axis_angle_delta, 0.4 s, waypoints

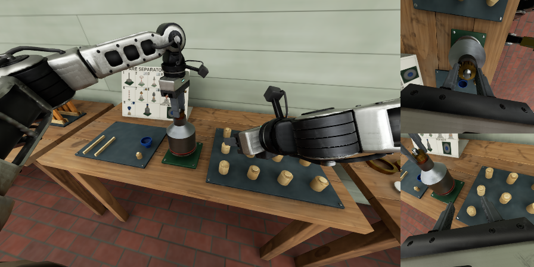R 430 -18 191, 61 45 -65, 59 -81 0, 57. L 509 188 209, 0 -1 -100, -100 8 0, 35. Camera 124 19 444, 75 18 -63, 23 -97 0

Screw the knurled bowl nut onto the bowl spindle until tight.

right position: 0.0 0.1 0.0; rotation: -0.91 0.32 0.26 0.1
left position: -0.1 0.2 0.0; rotation: 0.01 -0.01 -1.00 49.1; gripper: 2.4
